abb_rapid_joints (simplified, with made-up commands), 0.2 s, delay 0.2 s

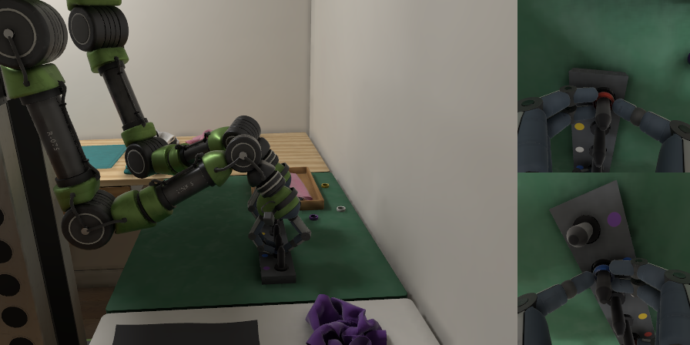R joints -3 4 114 -11 -79 -164, 535 -215 27, 0 0 -100, -97 25 0, 17, tips 0 -19 129, 12 15 131, -12 15 130. L joints -36 17 97 -23 -80 -147, 535 -58 28, 0 0 -100, 100 0 0, 17, tips 0 18 129, 12 -15 131, -12 -15 131. Torso joints 554. Base. Camera 465 -1064 509, 3 94 -33, 100 -4 -2
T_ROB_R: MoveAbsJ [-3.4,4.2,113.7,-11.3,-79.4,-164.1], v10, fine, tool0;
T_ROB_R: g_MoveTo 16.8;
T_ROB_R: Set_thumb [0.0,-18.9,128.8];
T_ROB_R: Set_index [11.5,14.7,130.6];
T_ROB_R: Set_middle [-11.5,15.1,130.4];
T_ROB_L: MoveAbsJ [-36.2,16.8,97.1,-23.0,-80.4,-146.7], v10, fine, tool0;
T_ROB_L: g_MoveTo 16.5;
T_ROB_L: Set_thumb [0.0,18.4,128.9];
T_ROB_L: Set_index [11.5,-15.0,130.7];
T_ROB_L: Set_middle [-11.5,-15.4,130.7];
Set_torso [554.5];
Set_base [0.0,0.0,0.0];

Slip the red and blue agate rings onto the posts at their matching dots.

T_ROB_R: MoveAbsJ [-3.4,3.9,113.4,-11.3,-78.6,-164.0], v10, fine, tool0;
T_ROB_R: g_MoveTo 2.1;
T_ROB_R: Set_thumb [0.0,-15.6,127.8];
T_ROB_R: Set_index [11.5,12.4,129.7];
T_ROB_R: Set_middle [-11.5,12.8,129.3];
T_ROB_L: MoveAbsJ [-36.2,16.5,96.6,-23.0,-79.7,-146.4], v10, fine, tool0;
T_ROB_L: g_MoveTo 2.0;
T_ROB_L: Set_thumb [0.0,15.7,128.0];
T_ROB_L: Set_index [11.5,-11.2,128.8];
T_ROB_L: Set_middle [-11.5,-12.6,129.2];
Set_base [0.1,0.0,0.0];
